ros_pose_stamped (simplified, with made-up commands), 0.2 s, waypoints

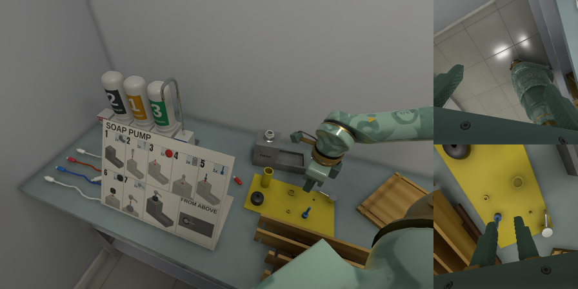R 274 -443 134, 0 0 -100, 45 -90 1, 24. L 470 392 360, 0 0 -100, 0 -100 0, 110. Base. Camera 102 -39 656, 61 -34 -72, -49 -87 0
right_pose: {position: {x: 0.2741, y: -0.4434, z: 0.1337}, orientation: {x: 0.973, y: 0.229, z: 0.002, w: 0.003}}
right_gripper: {position: 0.0238}
left_pose: {position: {x: 0.4705, y: 0.3923, z: 0.3603}, orientation: {x: 1.000, y: 0.000, z: 0.000, w: 0.000}}
left_gripper: {position: 0.1100}
base: {forward: 0.0000, left: 0.0000, turn_left: 0.000}

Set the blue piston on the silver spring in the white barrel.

right_pose: {position: {x: 0.2391, y: -0.4352, z: 0.1094}, orientation: {x: 0.961, y: 0.275, z: -0.001, w: 0.000}}
right_gripper: {position: 0.0230}
left_pose: {position: {x: 0.4707, y: 0.3920, z: 0.3605}, orientation: {x: 1.000, y: 0.000, z: 0.000, w: 0.000}}
base: {forward: 0.0002, left: -0.0001, turn_left: 0.001}
